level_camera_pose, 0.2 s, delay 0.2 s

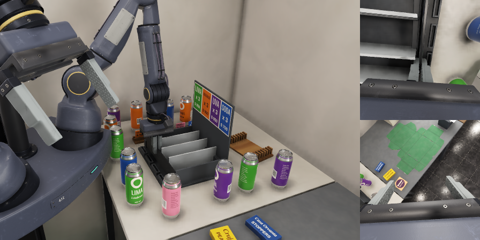R -122 174 356, 57 79 -24, -38 0 -92, 110. L -63 583 915, 1 100 -1, -90 0 -43, 4. Base. Camera 1467, 2 45 89, 100 -4 0
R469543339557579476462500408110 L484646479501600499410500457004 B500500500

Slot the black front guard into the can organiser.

R470544339 L484649479500600500409500457000
